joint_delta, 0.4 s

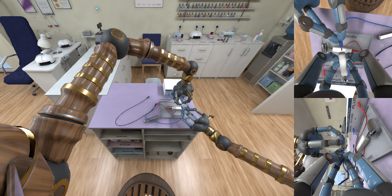R joints 86 70 -130 122 -119 -22 34, 607 -176 102, 69 72 4, -48 50 -72, 4, tips 0 -9 179, 10 0 179, 1 15 180, -13 -1 179. L joints 1 108 -120 82 114 -65 41, 680 -139 111, 0 0 -100, -87 50 0, 23, tips 0 23 177, 20 -9 174, 6 -20 175, -20 7 175. Torso joints 356. Base. Camera 116 10 702, 68 12 -72, 17 -98 0

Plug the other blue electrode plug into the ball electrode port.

R501491506498506508493496t500508495i490500494m499487493r512501493 L500500500500500500500485t500481489i478511487m496522487r522490487 B500500500
